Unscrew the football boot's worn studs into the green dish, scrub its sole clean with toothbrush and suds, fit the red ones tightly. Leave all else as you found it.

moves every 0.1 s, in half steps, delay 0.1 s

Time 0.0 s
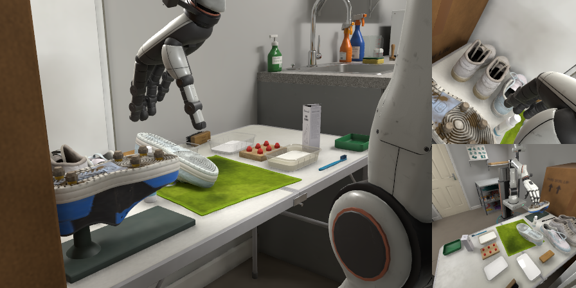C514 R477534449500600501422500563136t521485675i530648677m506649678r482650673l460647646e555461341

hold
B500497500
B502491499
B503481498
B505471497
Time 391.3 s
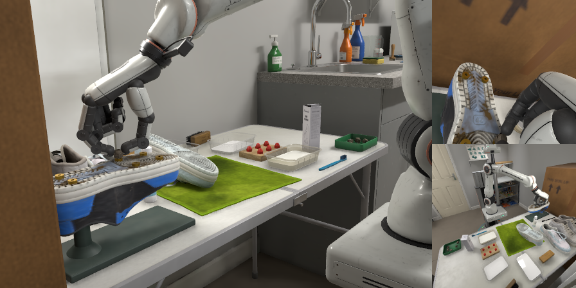C514 R453551444496600501404497471001t524550655i526581657m509563590r486560580l469559573e585462444

R501500498497438501500
R501500498496432500500
R501500498497424498500
R501500498499420497500
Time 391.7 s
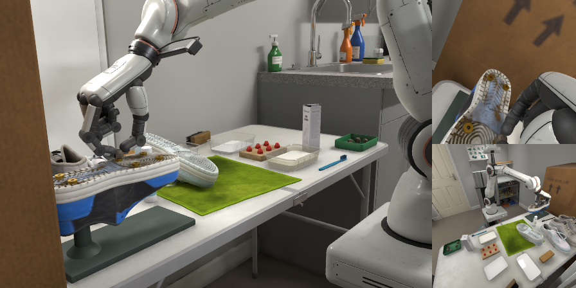C514 R453551443497600499433497426001t524549655i526581657m509563590r486560580l469559573e569468450

R503500499499422497500
R503500499498440496500
R503500499498470496500
hold
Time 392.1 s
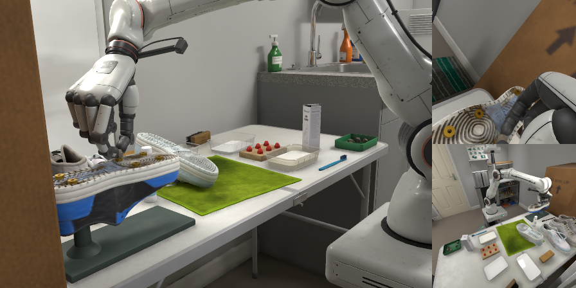C514 R452551443497600498474497403002t524549655i526581657m509563590r486560580l469559573e557474453

hold
hold
hold
R502498501
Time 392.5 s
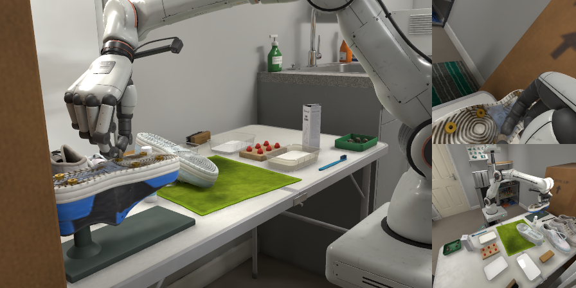C514 R452551443499600497478497403002t524549655i526581657m509563590r486560580l469559573e555476453

R502494501
R504490500
R504482500
R509462505
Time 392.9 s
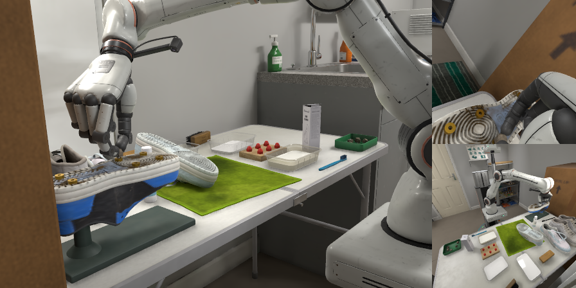C514 R453550443499600497478497403002t524549655i526581657m509563590r486560580l469559573e555476453

R517446515500504500500
R547456542500510500500
R577482570500514500500
R591496586500516500500
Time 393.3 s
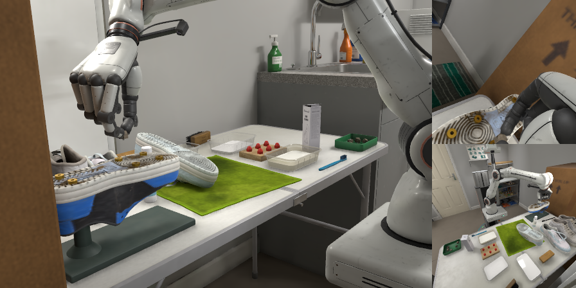C514 R457542447499600498474497403002t524549655i526581657m509563590r486560580l469559573e561472454

R593500585501516498500
R592500584502516497500
R592500584502516497500
R594500588502518497500
